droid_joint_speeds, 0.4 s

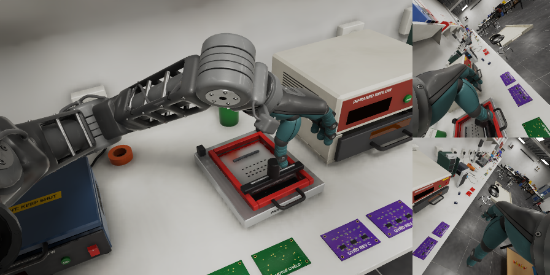R joints 115 9 -90 77 -101 85 -111, 586 64 1292, 0 0 -100, 100 0 0, 96, tips 15 -12 123, 21 106 124, 4 106 125, -13 107 122. L joints 33 56 -21 134 40 -93 48, 496 265 1138, 16 2 -99, -98 -6 -16, 74, tips 15 -2 124, 21 -91 125, 4 -91 125, -13 -91 121. Torso joints 412. Camera 205 -77 1505, 26 75 -61, 92 -38 -8

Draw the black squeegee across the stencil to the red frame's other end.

done
